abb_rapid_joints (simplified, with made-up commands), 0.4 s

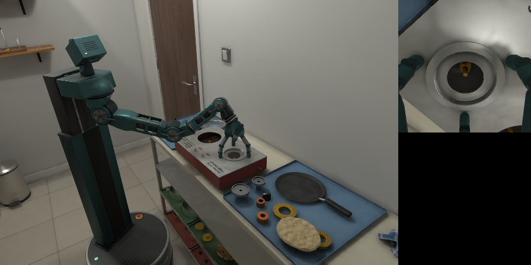R joints -28 63 63 -20 -91 -156, 637 251 102, 0 -1 -100, -100 6 0, 133, tips 0 -75 153, 65 38 153, -65 37 153. Torso joints 531. Base. Camera 1093 -774 789, -48 75 -46, 86 50 -7
MoveAbsJ [-28.0,63.4,63.5,-20.2,-91.4,-155.9], v10, fine, tool0;
g_MoveTo 133.1;
Set_thumb [0.0,-74.9,153.1];
Set_index [65.1,37.6,152.9];
Set_middle [-64.5,37.2,152.8];
Set_torso [531.2];
Set_base [0.0,0.0,0.0];

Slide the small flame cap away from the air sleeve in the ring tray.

MoveAbsJ [-27.4,64.2,64.4,-20.4,-93.1,-156.2], v20, fine, tool0;
g_MoveTo 133.3;
Set_thumb [0.0,-74.8,153.2];
Set_index [65.0,37.6,152.9];
Set_middle [-64.0,37.0,152.8];
